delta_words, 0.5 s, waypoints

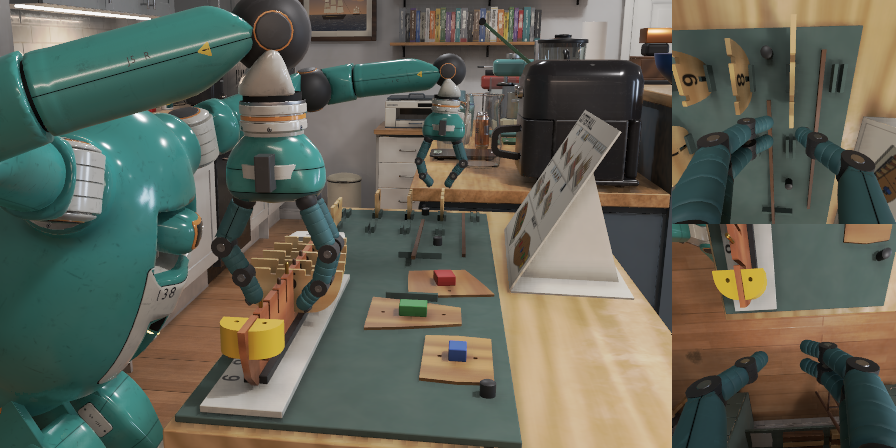R -53 218 660, 2 100 0, 99 -2 -16, 34, tips 0 -26 145, 12 25 146, -12 25 147. L 225 275 1592, -6 100 1, 97 6 -22, 23, tips 0 21 145, 12 -20 147, -12 -19 147. Base. Camera 384, 0 23 97, 100 0 0

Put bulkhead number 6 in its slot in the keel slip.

R right 0 close 1t500500500i500501500m500500500 L right 13 down 12 away 25 tipaway 1 ccw 3 close 1t500500500i500501500m500501500 B500500500
